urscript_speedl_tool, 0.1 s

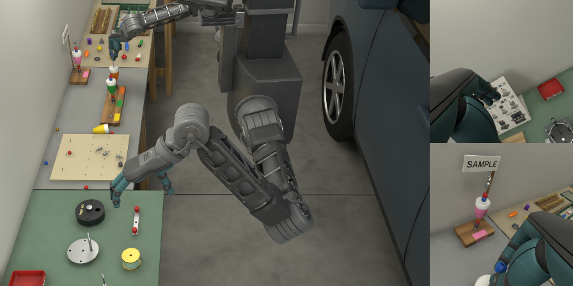R -404 1191 1954, -20 97 -13, -53 0 85, 0, tips 15 36 124, 16 54 125, 6 44 69, -10 41 62. L -129 837 799, 0 100 0, 99 0 15, 96, tips 15 12 123, 21 -106 124, 4 -106 125, -13 -107 122. Base. Camera 1389, 2 65 76, 100 -4 0

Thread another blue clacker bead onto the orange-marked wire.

speedl(in_tool([-0.020, 0.004, 0.068, 0.00, 0.00, 0.00]), a=5) # right
rq_move(255) # right
set_thumb([0.000, 0.000, 0.000]) # right
set_index([0.000, 0.000, 0.000]) # right
set_middle([0.000, 0.000, 0.000]) # right
set_ring([0.000, 0.000, 0.000]) # right
speedl(in_tool([0.000, 0.000, 0.000, 0.00, 0.00, 0.00]), a=5) # left
rq_move(0) # left
set_thumb([0.000, 0.000, 0.000]) # left
set_index([0.000, 0.000, 0.000]) # left
set_middle([0.000, 0.000, 0.000]) # left
set_ring([0.000, 0.000, 0.000]) # left
set_base([0.000, 0.000, 0.00])
